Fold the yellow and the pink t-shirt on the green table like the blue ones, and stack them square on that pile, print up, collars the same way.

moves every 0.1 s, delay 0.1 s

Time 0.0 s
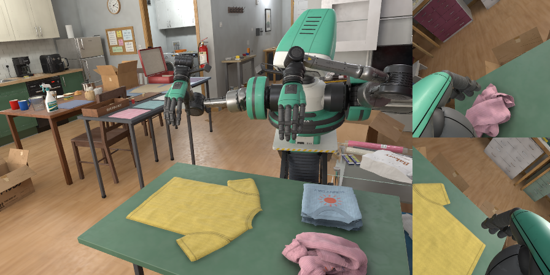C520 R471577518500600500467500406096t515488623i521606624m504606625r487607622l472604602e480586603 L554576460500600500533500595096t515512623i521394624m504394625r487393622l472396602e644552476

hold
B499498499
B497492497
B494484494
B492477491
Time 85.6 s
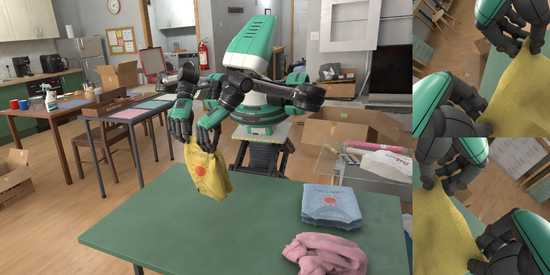C520 R476588488500600500466500406003t518537624i522557626m504553626r488547622l473549609e450554588 L496587465500600500598500519004t514463625i523443626m504444627r487452622l472451609e587566508

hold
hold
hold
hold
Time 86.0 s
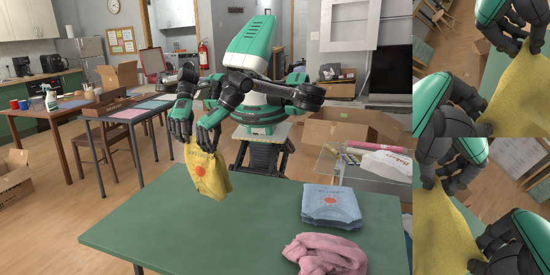C520 R476588488500600500466500406003t518537624i522557626m504553626r488547622l473549609e450554588 L496587465500600500598500519004t514463625i523443626m504444627r487452622l472451609e587566508

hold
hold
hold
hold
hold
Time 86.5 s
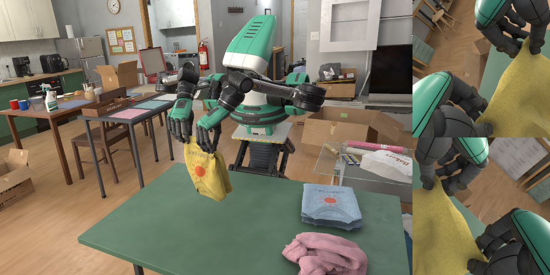C520 R476588488500600500467500406003t518537624i522557626m504553626r488547622l473549609e450554588 L496587465500600500598500519004t514463625i523443626m504444627r487452622l472451609e587566508

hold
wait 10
B500500501
B500502509
B501505523
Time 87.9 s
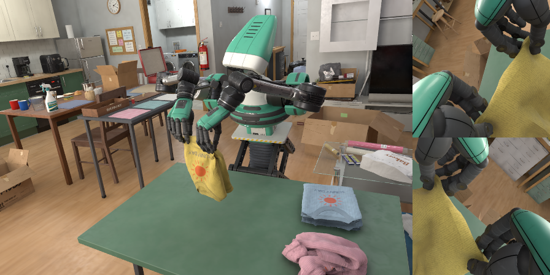C520 R477588487500600500467500405003t518537624i522557626m504553626r488547622l473549609e450554587 L497587464500600500598499519004t514463625i523443626m504444627r487452622l472451609e588566508

B501508538
B501510550
B501513560
B501514568
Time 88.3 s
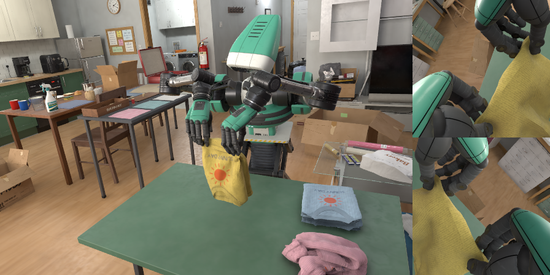C520 R500588474500600500481500402003t518537624i522557626m504553626r488547622l473549609e460554569 L524587454500600500594499533004t514463625i523443626m504444627r487452622l472451609e607566511

B501515573
B501515575
B501515573
B501514569
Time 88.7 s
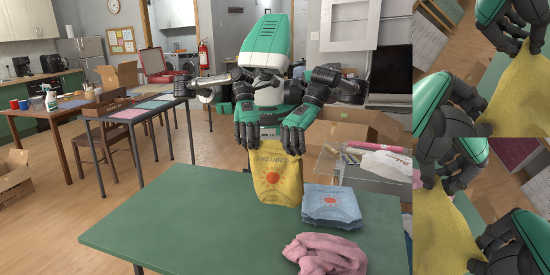C520 R539588461500600500503500400003t519537624i522557626m504553626r488547622l473549609e479554545 L567587446500600501585500553004t513463625i523443626m504444627r487452622l472451609e636566520

Li498512496 B501513562
B501511553
B501509541
B501506528
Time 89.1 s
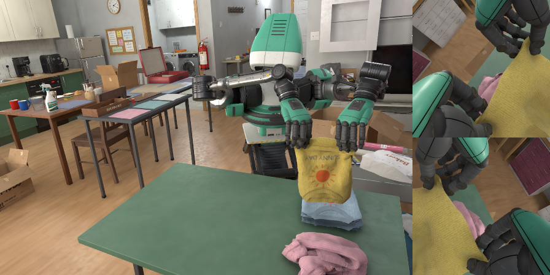C520 R570588457500600500519500402002t519537624i522557626m504553626r488547622l473549609e497554530 L599587447500600500575500566004t513463625i522443626m504444627r487452622l472451609e655566531

B500503513
hold
hold
hold
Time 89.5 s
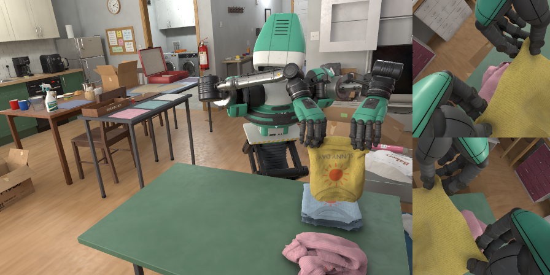C520 R574588457500600500521500402002t519537624i522557626m504553626r488547622l473549609e499554529 L603587448500600500574500567004t513463625i522443626m504444627r487452622l472451609e658566532

hold
hold
hold
hold
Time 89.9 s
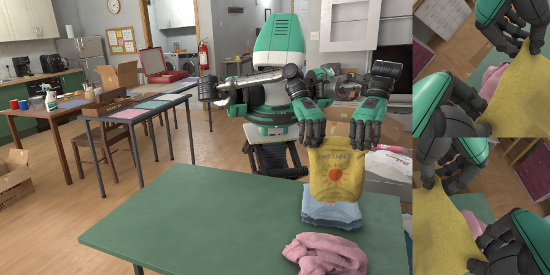C520 R574588457500600500521500402002t519537624i522557626m504553626r488547622l473549609e499554529 L603587448500600500574500567004t513463625i522443626m504444627r487452622l472451609e658566532

hold
hold
hold
hold
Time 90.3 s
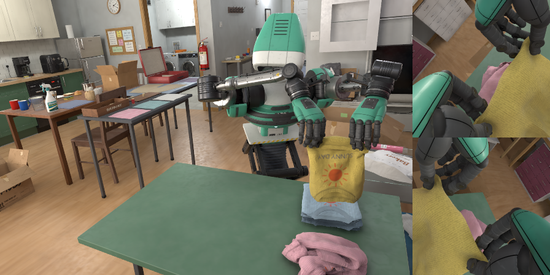C520 R574588457500600500521500402002t519537624i522557626m504553626r488547622l473549609e499554529 L603587448500600500574500567004t513463625i522443626m504444627r487452622l472451609e658566532

hold
hold
hold
hold
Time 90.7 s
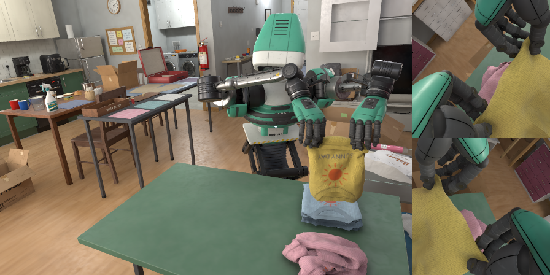C520 R574588457500600500521500402002t519537624i522557626m504553626r488547622l473549609e499554529 L603587448500600500574500567004t513463625i522443626m504444627r487452622l472451609e658566532

hold
hold
R498500495498500499500 L499500495498500502500
R497500490495500499500 L498500489496500504500
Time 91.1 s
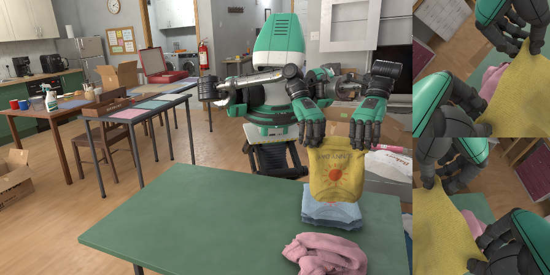C520 R574588456501600499521499402002t519537624i522557626m504553626r488547622l473549609e499555529 L603587447499600499574501567004t513463625i522443626m504444627r487452622l472451609e658566532

R495500485492500499500 L497501484495500505500
R494501483491500498500 L497501481494500506500m500509496
R493502483491500497500 L497502481493500507500
R493502484490500497500 L498502483493500507500r500501500
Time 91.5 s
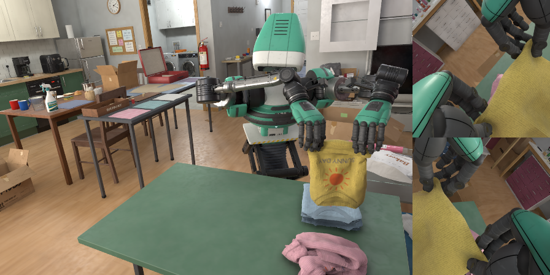C520 R572588449503599487521487403002t519538624i522557626m504553626r488547622l473549609e497557529 L601588439490599491574513566004t513463625i522443626m503444627r487452622l472451609e655569531

R494503486490501498500 L498503485493499507500
R495504487490502498500 L498504487493498507500
R495506489490503498500 L499506488492497507500
R495508490490503498500 L499508489492497507500
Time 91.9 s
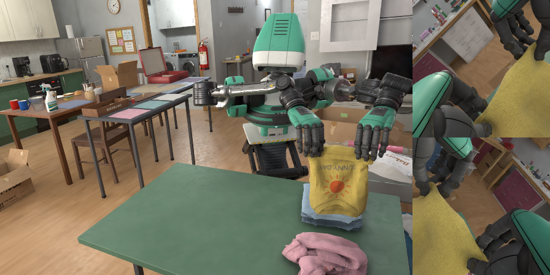C520 R570590442505596473518473406002t519538624i522557626m504553626r488547622l473549609e494559529 L600589433480596481570527566004t513463625i522443626m503444627r487452622l472451609e656573531

R495510491490503498500e494505501 L499510491492497508500
R495511492490503498500 L499511492493497507500i498513495
R497509495492502499500 L500509494495497506500
R498506497495502499500 L500505497496498504500t504480493e506505503
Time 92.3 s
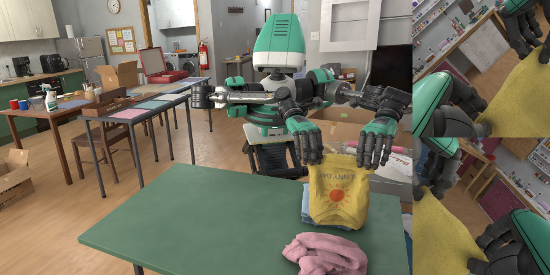C520 R568594438506592461514460409002t519538624i522557626m504553626r488547622l473549609e491562530 L598594428472592471564540566004t513462625i521443626m503444627r487452622l472451609e660580532

R498502499497501499500
L501500501
hold
hold
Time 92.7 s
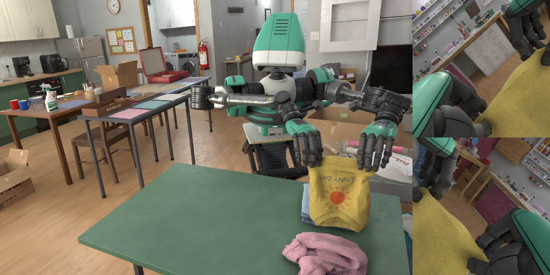C520 R568595438506591458513458410002t519538624i522557626m504553626r488547622l473549609e491562530 L598594428471591469563542565004t513462625i521443626m503444627r487452622l472451609e661580532

R499500500
hold
hold
hold
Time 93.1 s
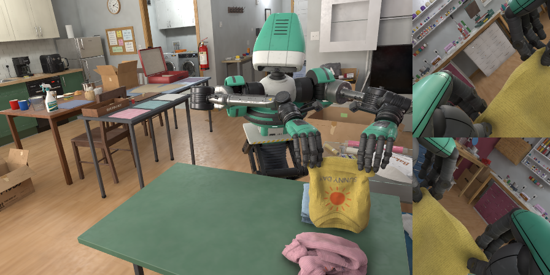C520 R568595438506591458513458410002t519538624i522557626m504553626r488547622l473549609e491562530 L598594428471591469563542565004t513462625i521443626m503444627r487452622l472451609e661580532

hold
hold
hold
hold
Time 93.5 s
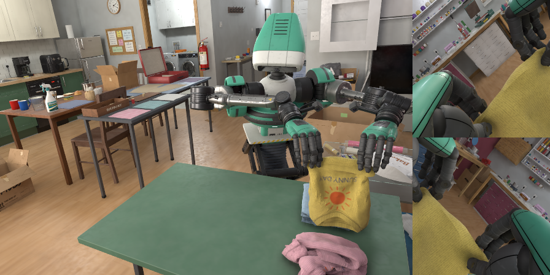C520 R568595438506591458513458410002t519538624i522557626m504553626r488547622l473549609e491562530 L598594428471591469563542565004t513462625i521443626m503444627r487452622l472451609e661580532

hold
hold
hold
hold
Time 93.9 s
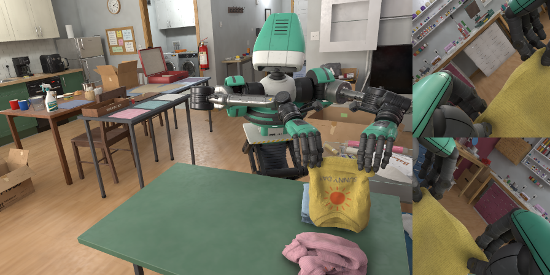C520 R568595438506591458513458410002t519538624i522557626m504553626r488547622l473549609e491562530 L598594428471591469563542565004t513462625i521443626m503444627r487452622l472451609e661580532

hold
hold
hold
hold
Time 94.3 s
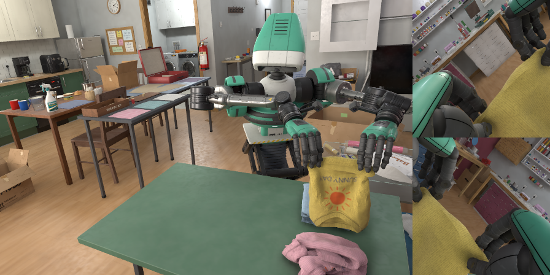C520 R568595438506591458513458410002t519538624i522557626m504553626r488547622l473549609e491562530 L598594428471591469563542565004t513462625i521443626m503444627r487452622l472451609e661580532

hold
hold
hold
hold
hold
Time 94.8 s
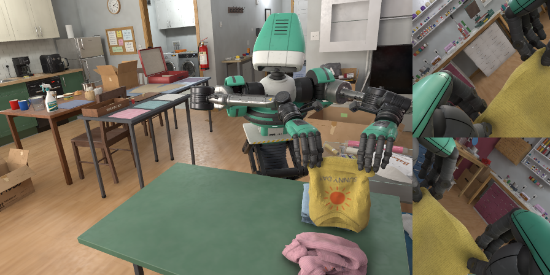C520 R568595438506591458513458410002t519538624i522557626m504553626r488547622l473549609e491562530 L598594428471591469563542565004t513462625i521443626m503444627r487452622l472451609e661580532

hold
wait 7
R501505509498501500500 L504505509499499501500
R505511520497502499500 L507511519497499503500
R508517530495502499500 L511517529496499504500
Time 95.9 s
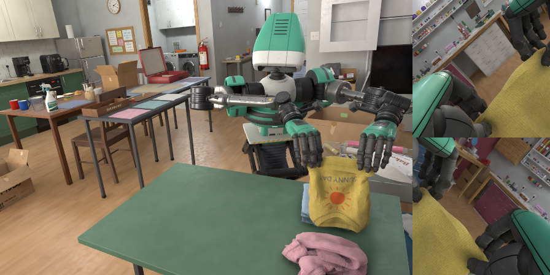C520 R569597440506590457513456411002t519538624i522557626m504553626r488547622l473549609e490564530 L599596430470590468562544565004t513462625i521443626m503444627r487452622l472451609e667583535

R510520535494501500500 L513520536496499504500
R510524537494501500500 L513523539496499504500
R510524537494502499500e498510499 L512524539495499505500e538512534
R510525536494502499500e500509498 L512525538495499505500
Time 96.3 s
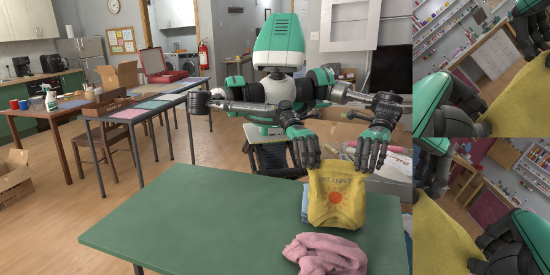C520 R573605455506586449510448415002t519538624i522557626m504553626r488547622l473549609e487568530 L604605444466586462558552563004t513462625i521443626m503444627r487452622l472451609e684590548

R511525536494501499500e504512496 L512525537496499504500
R511526536495500500500e506514495 L512526537496500504500
R510527535495500500500e508516494 L511527537496500504500
R509527534494500500500e512517493 L511528536496500504500
